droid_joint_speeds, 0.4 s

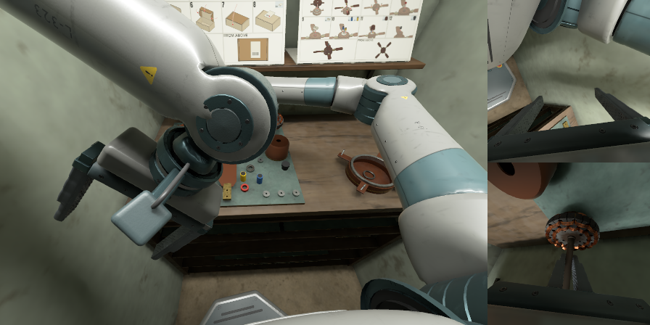R joints 91 29 -97 88 -141 90 -82, 829 -274 142, 63 -46 -62, 59 81 0, 17. L joints 130 4 -95 136 -39 102 -79, 278 146 290, 2 71 -70, 30 67 68, 128. Torso joints 710. Base. Camera 138 -18 555, 67 -13 -73, -19 -98 0

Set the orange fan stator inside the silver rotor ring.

[0.03, 0.03, 0.01, 0.08, 0.03, 0.05, 0.01, 1.00, 0.00, 0.00, 0.00, 0.00, 0.00, 0.00, 0.00, 0.00, 0.000, 0.000, 0.000, 0.000]
